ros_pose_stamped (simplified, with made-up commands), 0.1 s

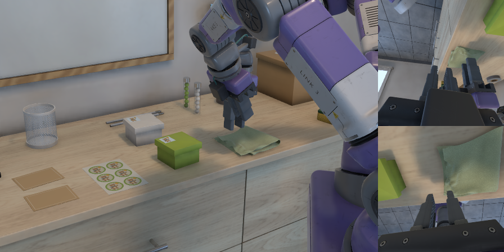R 337 -395 84, 2 3 -100, -67 -74 -4, 25. L 307 -280 161, -27 -42 -87, 74 -66 9, 16. Camera 208 827 581, 18 -91 -38, -98 -20 1
right_pose: {position: {x: 0.3373, y: -0.3955, z: 0.0840}, orientation: {x: -0.934, y: 0.358, z: -0.004, w: 0.020}}
right_gripper: {position: 0.0250}
left_pose: {position: {x: 0.3068, y: -0.2796, z: 0.1611}, orientation: {x: 0.886, y: 0.384, z: -0.215, w: 0.144}}
left_gripper: {position: 0.0155}

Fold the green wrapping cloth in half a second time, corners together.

right_pose: {position: {x: 0.3385, y: -0.3961, z: 0.0850}, orientation: {x: -0.934, y: 0.358, z: -0.006, w: 0.016}}
right_gripper: {position: 0.0290}
left_pose: {position: {x: 0.3067, y: -0.2796, z: 0.1613}, orientation: {x: 0.887, y: 0.384, z: -0.215, w: 0.144}}
